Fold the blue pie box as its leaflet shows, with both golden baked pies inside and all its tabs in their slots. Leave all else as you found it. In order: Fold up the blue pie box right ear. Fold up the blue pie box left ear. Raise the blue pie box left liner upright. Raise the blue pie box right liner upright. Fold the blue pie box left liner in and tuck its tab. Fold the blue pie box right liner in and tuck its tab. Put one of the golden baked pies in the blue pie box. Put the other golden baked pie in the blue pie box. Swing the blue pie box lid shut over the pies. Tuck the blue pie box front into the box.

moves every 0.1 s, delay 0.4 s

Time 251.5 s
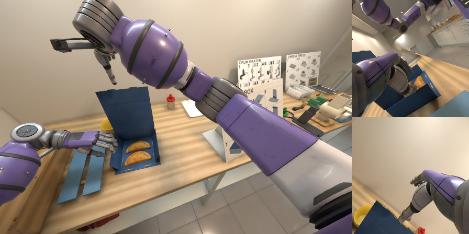C541 R440537357480591537457458580096t515488623i521603625m504606625r487607622e527541312 L434602313549587508415550485033t515477624i521429626m503429625r488428622e397581238

hold
Li500502500m501501500r500502500
R498501507 L500509500t500496501i500506500m501505500r500506500
R496503516e498495500 L500522500m500505500
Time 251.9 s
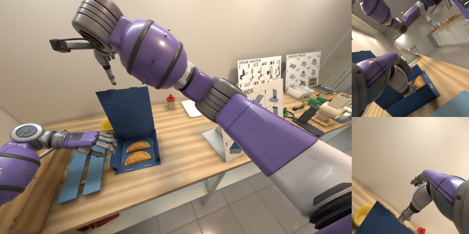C541 R440537357479591537457458580096t515488623i521603625m504606625r487607622e526541312 L434602313549587508415550485033t515477624i521429626m503429625r488428622e397581238

R495505522 L500528500t500496500i500506500m500505500r500506500
R495506523 L500526500t500494500i500506500m500505500r500506500
R495508518 L500520500t500494500i500506500m500505500r500506500
R497510512 L500516500t500495500i500506500m500505500r500506500
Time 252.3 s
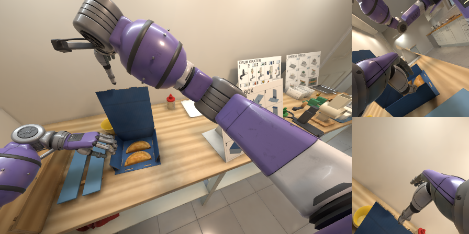C541 R440537359479591537457458580096t515488623i521603625m504606625r487607622e526541312 L433604313549587508415550485028t515476625i521433626m504432625r488432622e397581238

R498513508 L500510500t500495500i500506500m500505500r500506500
R499515506 Lt500500499i500506500m500505500r500506500
R499515505 L500501500t500501500i500502500m500505500r500506500
R499513505 Li500501499m500505500r500505499
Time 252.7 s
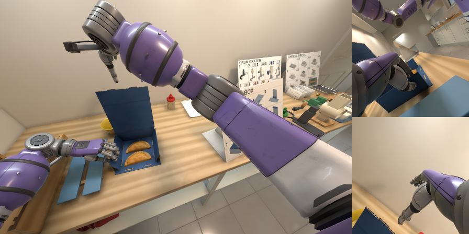C541 R437540367480591537456458580096t515488623i521603625m504606625r487607622e524540311 L433615313549587508415550485014t515469625i521441626m504439625r488440622e400584238

R499509504 L500501500m500506500r500501499
Lt501491498i499508498m500502499r500503499
Lt502478493i499515495m500504497r501503499
Lt503468487i499520492m501508495r501505498
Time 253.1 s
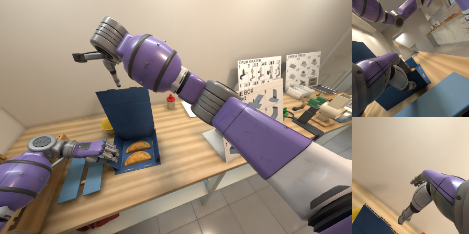C541 R437546370479591537457458580096t515488623i521603625m504606625r487607622e524543311 L433616313549587508415550486010t515469625i521443626m504444626r487446623e400584238

Lt504468486i499521491m501509495r501506497
Lt504468486i500522491m501511495
Li503522491
Li502522490
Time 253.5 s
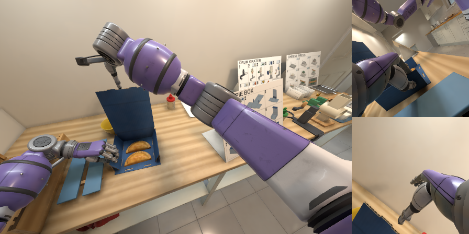C541 R437547370479591537457458580096t515488623i521603625m504606625r487607622e524543311 L434616313549587508415550486007t515467624i519445626m504445626r488446622e400584238

L500501500t502468486r501505498
R501502493
R503506484500499500500
R504510477
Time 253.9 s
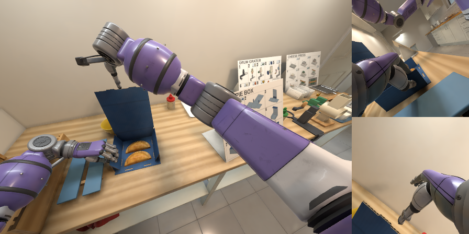C541 R437547370479591537457458580096t515488623i521603625m504606625r487607622e524543310 L433616313549587508414550486006t516466624i521445626m505446626r487447622e400584238

R504510475500498500500
R505508473e511509501
R507508470e511508501
R508507469t500499500
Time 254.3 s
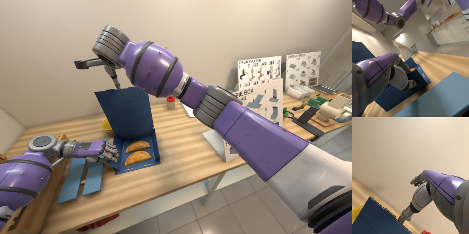C541 R438549364479591537456457579096t515488623i521603625m504606625r487607622e526547311 L433616313549587508414550486006t516466624i520445626m505446626r488447622e400584238

R508508467499500499500
R508510467
R508514467t500497499
R508517467
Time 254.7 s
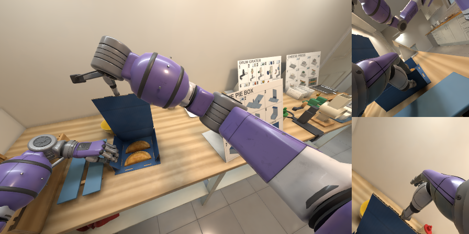C541 R441553352478590537455457578096t515489623i521603625m504606625r487607622e531552311 L433616313549587508414550486006t516466624i520445626m505446626r488447622e400584238

R508518467e506513497 Lt501468485r500504498
R508520470t501497499
R507521474t501497499
R506523475t501496499
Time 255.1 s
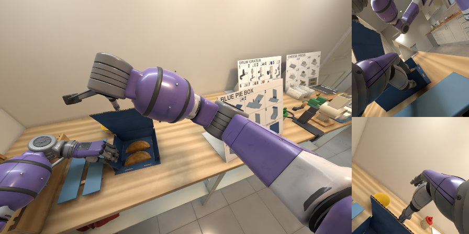C541 R444558338478590537455457578096t514489623i521603625m504606625r487607622e534558310 L433616313549587508414550486006t516466624i520445626m505446626r488447622e400584238

R505523476
R504518483
hold
R501502499
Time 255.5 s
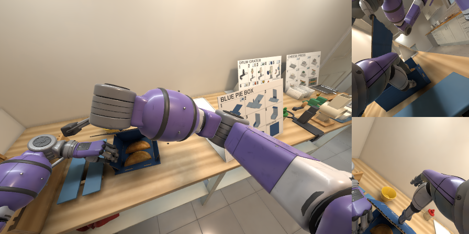C541 R447567326479591537455457579096t515488623i521603625m504606625r487607622e536564307 L433616313549587508414550486006t516466624i520445626m505446626r487446622e400584238

R500500500 Lt500469486m499511494
Rt500499500 Lt499472489i500520491m500510495r501504499
Lt500487496i500509497m500504498r500502499
Lt501500500i501500500m501500500r500500499
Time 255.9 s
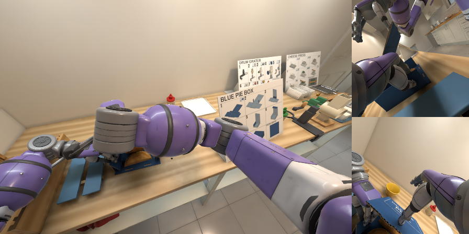C541 R448571322479591537455458579096t515486623i521603625m504606625r487607622e537567306 L433616313549587508414550486006t516466624i520445626m505446626r487446622e400584238

Rt501500500 Lt501501500i501499500m501499500r500499500
Rt500501500 Lt500501500i500498500m501498500r500498500
Lt500502500i500498500m501498500r500498500
Lt500503500i500497500m500496500r500496500
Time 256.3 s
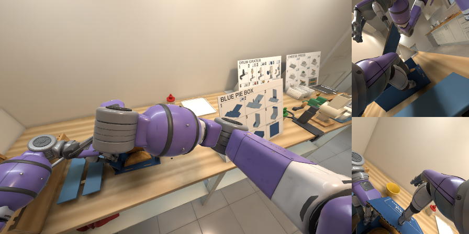C541 R448571322479591536455458579096t515486622i521604625m504606625r487607622e537567306 L433616313549587508414550486008t516467625i519444627m504445626r487446622e400584238

Lt499508499i501489498m500490499r500489500
Lt499512499i501487498m499486499r501490500
Lt499515500i501484499m499484499r501487500
Lt500513500i501486500m499486500r500485500
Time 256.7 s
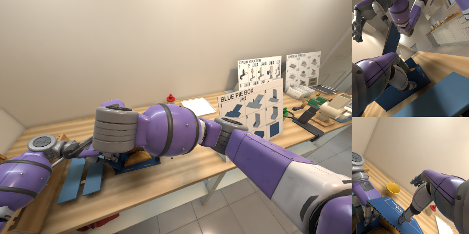C541 R448571322479591536455458579096t515488623i521604625m504606625r487607622e537567306 L433616313549587508415550485013t516470625i519441627m506442626r487443622e400584238

Rt500501500 Lt500506500r500487500
hold
hold
Rt500501500 Lm500499500
